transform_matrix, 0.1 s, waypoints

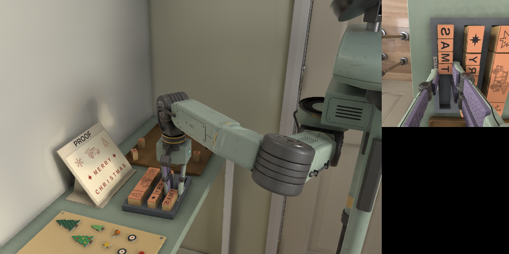R 577 165 41, 0 0 -100, 99 17 0, 21. Base. Camera 170 936 633, 38 -82 -42, -91 -42 0
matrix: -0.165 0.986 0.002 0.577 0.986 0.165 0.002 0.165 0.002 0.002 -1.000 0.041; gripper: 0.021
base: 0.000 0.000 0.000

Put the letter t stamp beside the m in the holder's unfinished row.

matrix: -0.166 0.986 0.002 0.577 0.986 0.166 0.002 0.164 0.001 0.002 -1.000 0.040; gripper: 0.031
